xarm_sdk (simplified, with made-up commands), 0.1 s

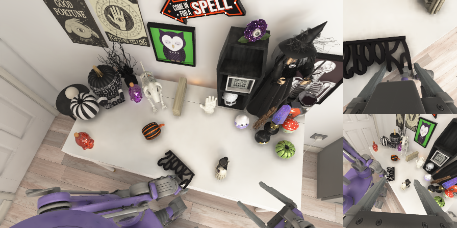R 363 -59 471, -12 76 -64, 99 14 -2, 80. L 194 155 15, 28 7 -96, 25 -97 0, 80. Camera 190 -41 1213, 12 42 -90, 87 -49 -11
right.set_servo_cartesian([363.5, -59.2, 470.9, -178.6, -50.5, 97.1])
right.set_gripper_position(850)
left.set_servo_cartesian([194.0, 155.4, 14.6, 179.9, -17.0, 14.6])
left.set_gripper_position(850)

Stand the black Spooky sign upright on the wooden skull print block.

right.set_servo_cartesian([363.3, -59.3, 470.7, -178.6, -50.5, 97.1])
left.set_servo_cartesian([193.8, 155.9, 13.8, 179.9, -16.9, 14.6])
